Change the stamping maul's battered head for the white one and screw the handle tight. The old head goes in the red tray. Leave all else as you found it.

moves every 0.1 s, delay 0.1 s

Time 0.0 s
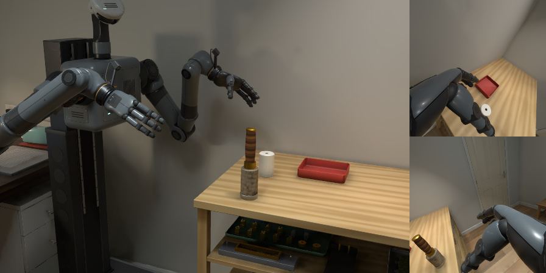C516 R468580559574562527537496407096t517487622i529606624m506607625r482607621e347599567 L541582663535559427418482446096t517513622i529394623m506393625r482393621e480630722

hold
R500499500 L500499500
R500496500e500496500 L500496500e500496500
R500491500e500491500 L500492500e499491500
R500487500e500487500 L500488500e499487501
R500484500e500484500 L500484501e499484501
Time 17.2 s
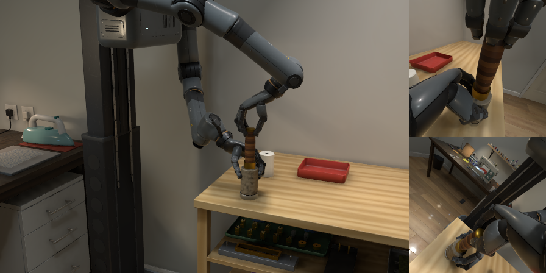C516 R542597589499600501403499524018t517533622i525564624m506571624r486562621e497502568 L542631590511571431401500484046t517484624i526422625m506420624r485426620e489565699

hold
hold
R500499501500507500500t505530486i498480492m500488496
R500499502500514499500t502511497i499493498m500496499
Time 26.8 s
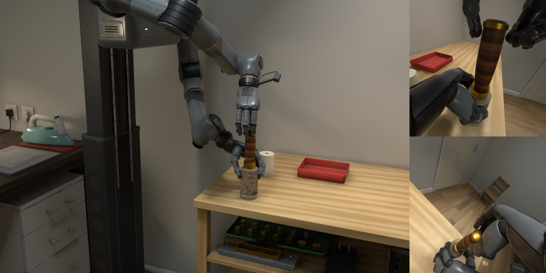C516 R541596591500600500473500404036t516521623i526572625m506573624r485573621e490510557 L542631590511571431401500484046t517483623i526422625m506420624r485426621e490566699

R499501498
R499500500500501500500
hold
hold
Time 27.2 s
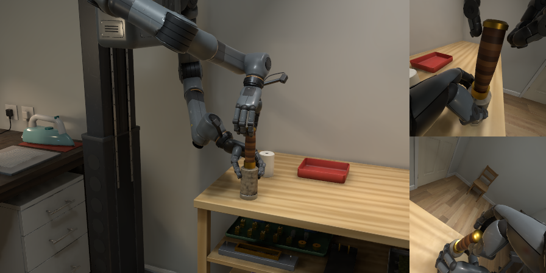C516 R541596591500600500459500409036t516521623i526572625m506573624r485573621e487519559 L542631590511571431401500484046t517483623i526422625m506419624r485426621e490565699

R500501501500499500500t500502500i500498500m500498500r500498500
R499501502500498500500t500505500i500495500m500496500r500496500
R499500501500497500500m500496500r500496500
R500500501500497500500t500504500i500495500m500496500r500496500
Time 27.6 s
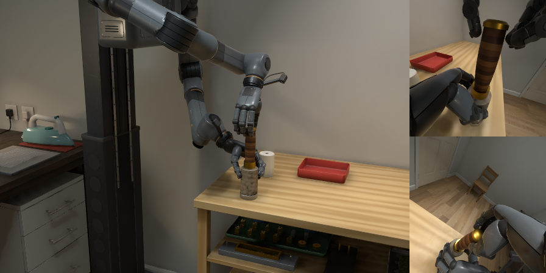C516 R541596591500600500460500408032t517522623i526570625m506571624r485571621e487519559 L542631590511571431401500484046t517483623i526422625m506419624r485426621e490565699

R501500500500496500500t500504500i500495500m500496500r500496500
R500500500500492500500t500499500i500499500m500496500r500496500
R500500501500483500500m500496500r500496500
R500500501500472500500m500496500r500496500
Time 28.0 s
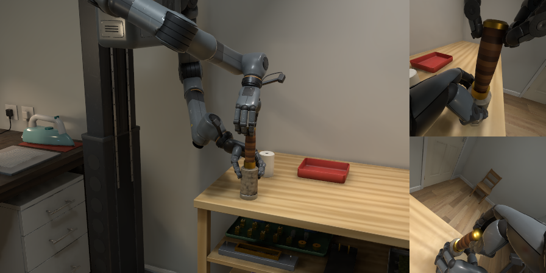C516 R541596591500600500467500406025t517525624i525567625m506566624r486566621e487519558 L542631590511571431401500484046t517483623i526422625m506420624r485426621e490565699

R500500501500461500500t501506499i500495499m500499500r500495500e495481481
R499500501500452500500t502517496i499489497m500498499
R499500501500448500500t503527492i499483495m500495498e489471474
R499500501500448500500t502527491i499482495m500493497
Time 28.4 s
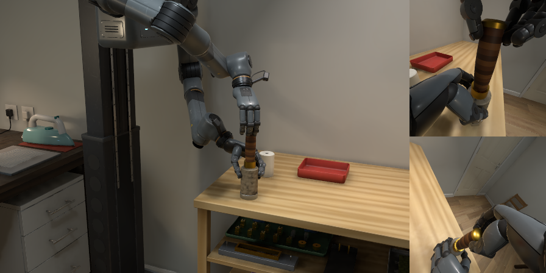C516 R541596592500600500523500403023t517526623i525567625m506564624r486561621e485511551 L542631590511571431401500484046t517483623i526422625m506419624r485426621e490566699

R499500501501448500500t502526491i498481494m500491497r500499500e483471475
R499500501501448500500m500491496
R498500500501447500500e478475478
R498501500501448500500
